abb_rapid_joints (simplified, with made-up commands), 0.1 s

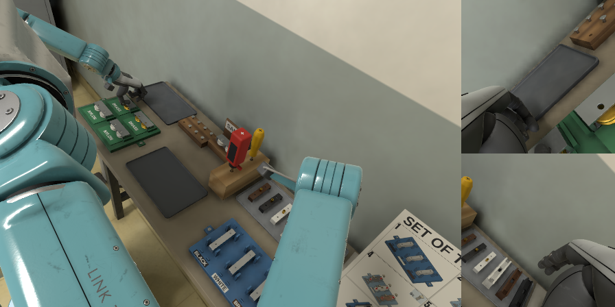R joints 118 100 -114 124 69 -57 29, 405 -441 263, 0 0 -100, 100 0 0, 96, tips 15 -12 123, 21 106 124, 4 106 125. L joints 30 62 -61 109 18 -49 64, 433 312 27, -1 0 -100, -100 -1 1, 11, tips 17 -29 105, 17 -66 108, 6 -44 74. Torso joints 338. Base. Camera 42 -502 706, 56 44 -71, 73 -66 17
T_ROB_R: MoveAbsJ [118.3,100.5,-113.6,123.6,68.9,-57.4,28.6], v10, fine, tool0;
T_ROB_R: g_MoveTo 96.0;
T_ROB_R: Set_thumb [15.0,-12.0,123.1];
T_ROB_R: Set_index [21.2,105.6,124.3];
T_ROB_R: Set_middle [4.0,106.3,125.3];
T_ROB_L: MoveAbsJ [29.8,61.9,-60.7,109.0,17.9,-48.8,64.5], v10, fine, tool0;
T_ROB_L: g_MoveTo 10.7;
T_ROB_L: Set_thumb [17.1,-29.2,104.7];
T_ROB_L: Set_index [17.4,-66.4,108.2];
T_ROB_L: Set_middle [6.3,-43.6,74.2];
Set_torso [338.0];
Set_base [0.0,0.0,0.0];

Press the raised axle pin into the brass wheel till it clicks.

T_ROB_R: MoveAbsJ [118.3,100.6,-113.5,123.6,69.0,-57.5,28.5], v20, fine, tool0;
T_ROB_L: MoveAbsJ [30.1,63.3,-60.0,111.6,18.8,-50.3,64.6], v150, fine, tool0;
T_ROB_L: g_MoveTo 14.5;
T_ROB_L: Set_thumb [19.1,-25.5,109.4];
T_ROB_L: Set_index [17.4,-66.3,108.1];
T_ROB_L: Set_middle [6.3,-43.6,74.4];
